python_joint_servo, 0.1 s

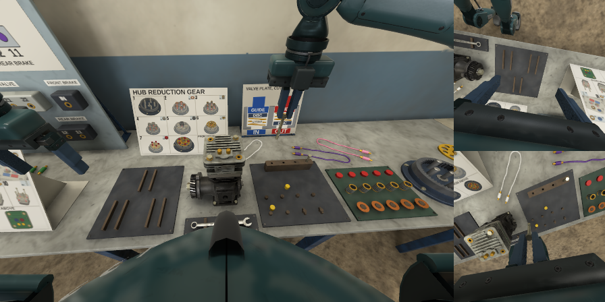R joints 117 36 -96 98 112 -97 -114, 440 -145 1119, 0 -1 -100, -8 -100 1, 12. L joints 94 87 -68 128 107 -110 44, 301 356 1079, 0 0 -100, 0 100 0, 110. Torso joints 393. Base. Head 0 46. Camera 110 0 1323, 70 0 -72, 0 -100 0
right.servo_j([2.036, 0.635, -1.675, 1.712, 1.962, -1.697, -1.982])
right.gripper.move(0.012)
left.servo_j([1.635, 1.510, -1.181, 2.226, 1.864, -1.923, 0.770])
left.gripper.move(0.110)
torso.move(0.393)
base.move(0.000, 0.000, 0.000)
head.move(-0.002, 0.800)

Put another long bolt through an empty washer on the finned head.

right.servo_j([2.046, 0.544, -1.592, 1.728, 2.010, -1.723, -2.197])
right.gripper.move(0.000)
left.servo_j([1.634, 1.511, -1.182, 2.227, 1.864, -1.922, 0.770])
head.move(-0.003, 0.798)
